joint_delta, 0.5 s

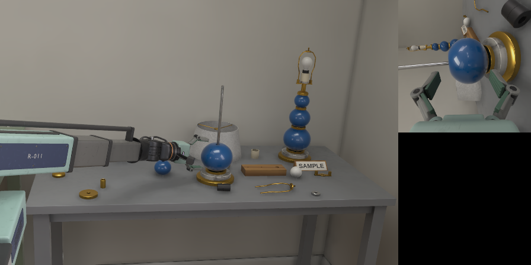R joints 42 76 133 137 -94 -26 8, 654 -685 830, 35 -92 -19, -9 17 -98, 96. Torso joints 560. Base. Camera -982 -290 1412, 93 -21 -29, -20 -98 7

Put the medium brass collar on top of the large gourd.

R466519471471718411605497
